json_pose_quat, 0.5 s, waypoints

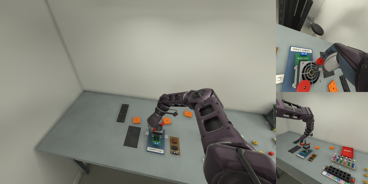R 447 -286 108, 0 0 -100, -32 95 0, 13, tips 12 22 105, 12 57 106, 5 37 62, -8 34 56, -18 33 50. Base. Camera 129 -38 758, 69 -30 -66, -41 -91 0
{"arm": {"position": [0.447, -0.286, 0.108], "rotation": [0.001, -0.162, 0.987, 0.001], "gripper": 0.013, "thumb": [0.012, 0.022, 0.105], "index": [0.012, 0.057, 0.106], "middle": [0.005, 0.037, 0.062], "ring": [-0.008, 0.034, 0.056], "little": [-0.018, 0.033, 0.050]}, "base": [0.000, 0.000, 0.000]}

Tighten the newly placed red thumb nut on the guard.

{"arm": {"position": [0.447, -0.287, 0.109], "rotation": [0.000, -0.185, 0.983, 0.003], "gripper": 0.000, "thumb": [0.014, 0.030, 0.103], "index": [0.014, 0.048, 0.104], "middle": [0.005, 0.037, 0.060], "ring": [-0.008, 0.034, 0.054], "little": [-0.017, 0.033, 0.048]}}
